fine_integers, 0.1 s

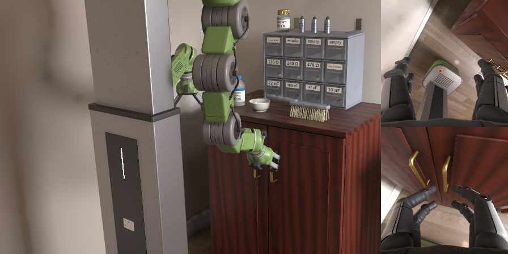R 469 -77 648, 74 21 -64, 27 -96 0, 29, tips 18 -23 146, 18 22 146, -18 22 146, -18 -23 146. L 442 289 806, 0 0 -100, 58 -82 0, 126, tips 18 74 147, 18 -74 147, -18 -74 147, -18 74 147. Camera -1045 -1058 1349, 71 64 -29, 66 -75 -5
46932,-7695,64762,-27211,-3757,-12641,2918,1842,-2288,14643,1842,2230,14642,-1842,2230,14642,-1842,-2289,14646,44212,28933,80576,-29926,-9523,-33,12610,1842,7401,14657,1842,-7408,14653,-1842,-7408,14653,-1842,7408,14653

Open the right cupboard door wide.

46908,-7683,63896,-27211,-3756,-12642,2951,1842,-2255,14559,1842,2263,14650,-1842,2263,14650,-1842,-2252,14652,44206,28950,79701,-29925,-9525,-36,12610,1842,7401,14657,1842,-7409,14653,-1842,-7409,14653,-1842,7409,14653
